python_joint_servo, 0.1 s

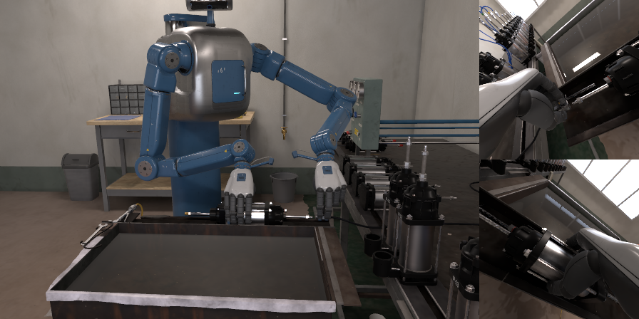R joints -10 11 -31 121 -34 -96 73, 488 -170 175, 4 -1 -100, 68 -73 3, 62, tips 21 23 176, 30 105 178, 6 107 178, -18 108 173, -39 122 155. L joints 58 35 -90 98 39 -45 36, 691 26 207, 1 2 -100, -74 67 1, 11, tips 20 -49 176, 33 -82 177, 9 -81 178, -14 -61 79, -31 -59 72. Torso joints 501. Camera 1547 -1061 749, -75 61 -24, 63 77 -2
right.servo_j([-0.175, 0.191, -0.538, 2.110, -0.592, -1.672, 1.277])
right.gripper.move(0.062)
right.move_thumb(0.021, 0.023, 0.176)
right.move_index(0.030, 0.105, 0.178)
right.move_middle(0.006, 0.107, 0.178)
right.move_ring(-0.018, 0.108, 0.173)
right.move_little(-0.039, 0.122, 0.155)
left.servo_j([1.011, 0.602, -1.564, 1.704, 0.677, -0.782, 0.621])
left.gripper.move(0.011)
left.move_thumb(0.020, -0.049, 0.176)
left.move_index(0.033, -0.082, 0.177)
left.move_middle(0.009, -0.081, 0.178)
left.move_ring(-0.014, -0.061, 0.079)
left.move_little(-0.031, -0.059, 0.072)
torso.move(0.501)

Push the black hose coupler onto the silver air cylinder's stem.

right.servo_j([-0.173, 0.189, -0.540, 2.107, -0.597, -1.671, 1.279])
right.gripper.move(0.047)
right.move_thumb(0.024, 0.051, 0.171)
right.move_index(0.029, 0.088, 0.175)
right.move_middle(0.006, 0.095, 0.176)
right.move_ring(-0.018, 0.103, 0.172)
left.servo_j([1.012, 0.604, -1.564, 1.701, 0.682, -0.778, 0.616])
left.gripper.move(0.000)
left.move_thumb(0.023, -0.077, 0.166)
left.move_index(0.031, -0.069, 0.173)
left.move_middle(0.008, -0.069, 0.172)
left.move_ring(-0.015, -0.061, 0.080)
left.move_little(-0.030, -0.059, 0.073)
